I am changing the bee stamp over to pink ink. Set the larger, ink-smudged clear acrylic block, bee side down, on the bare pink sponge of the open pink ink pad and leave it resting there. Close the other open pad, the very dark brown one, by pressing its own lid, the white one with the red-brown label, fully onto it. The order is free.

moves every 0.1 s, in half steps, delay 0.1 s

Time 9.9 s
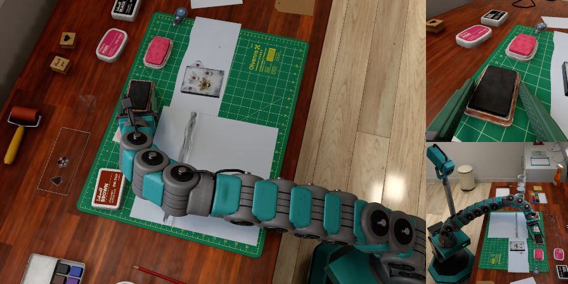C567 R442758394488547587599505511064e508727313

R502498498500500500490
R502498498500500500490
R502498498500500500490
hold
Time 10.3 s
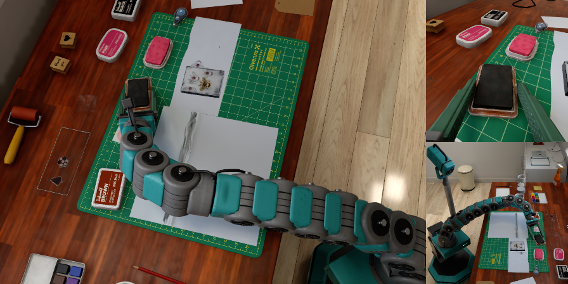C567 R442758394488547587599505511063e508727313

hold
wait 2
R513496494500496500500
R524494489500494500500
R530494486500492500500
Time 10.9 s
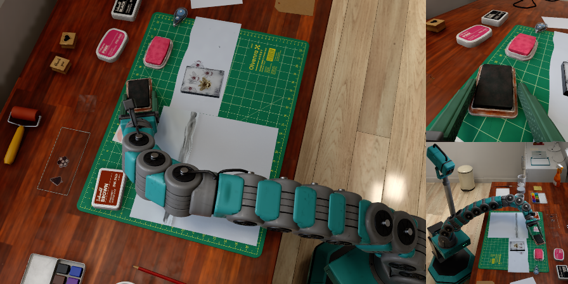C567 R444758393486547587599504513063e512723312

R527496484500492502500
R526498486498494502500
R522498487498494500517
R515500492
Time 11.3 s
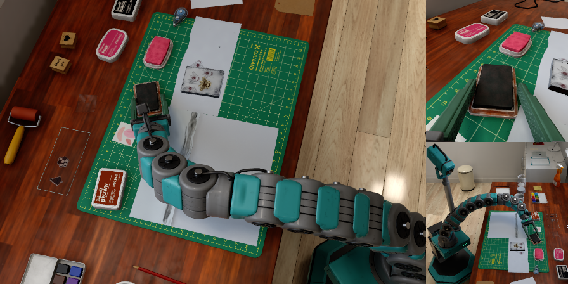C567 R449758390481547586598505519063e520716309

hold
hold
hold
hold
